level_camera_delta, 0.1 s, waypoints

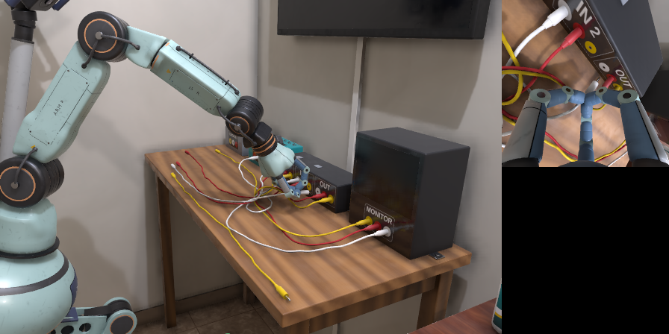R 125 393 986, 55 82 17, 64 -28 -71, 0, tips 0 -8 133, 5 3 131, -8 6 134. Base. Camera 436, 0 31 95, 100 -1 0

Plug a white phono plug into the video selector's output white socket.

R506509504499498500515t500519484i479488479m523485475 B500500500
